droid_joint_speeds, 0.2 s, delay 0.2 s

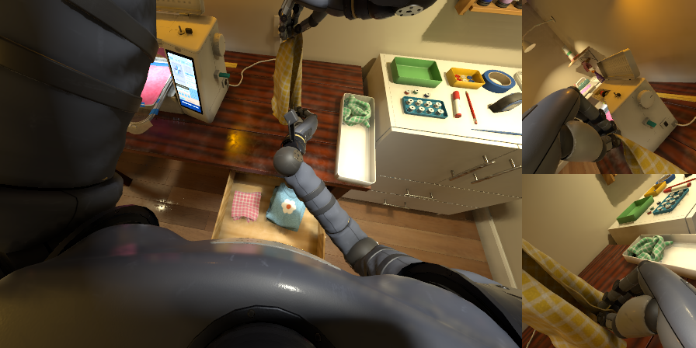R joints 14 6 -49 113 -47 -76 134, 544 -15 366, 82 46 -34, 48 -87 0, 0, tips 15 39 125, 21 54 126, 4 52 126, -13 52 122, -28 56 109. L joints 124 -12 -119 72 85 -115 127, 568 28 578, 22 43 -88, -40 -78 -48, 0, tips 17 -43 125, 21 -52 126, 6 -47 124, -12 -47 121, -28 -49 109. Torso joints 659. Base. Camera 110 11 802, 41 8 -91, 19 -98 0

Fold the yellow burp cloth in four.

[-0.01, -0.01, -0.02, 0.00, -0.02, -0.01, 0.00, 1.00, 0.009, 0.055, -0.028, -0.003, -0.026, -0.010, -0.001, -0.004, -0.009, 0.000, 0.000, 0.000, 0.000, 0.000, 0.000, 0.00, 0.00, 0.00, 0.00, 0.00, 0.00, 0.00, 1.00, 0.000, 0.000, 0.000, 0.000, 0.000, 0.000, 0.000, 0.000, 0.000, 0.000, 0.000, 0.000, 0.000, 0.000, 0.000, 0.000, 0.000, 0.000, 0.00]
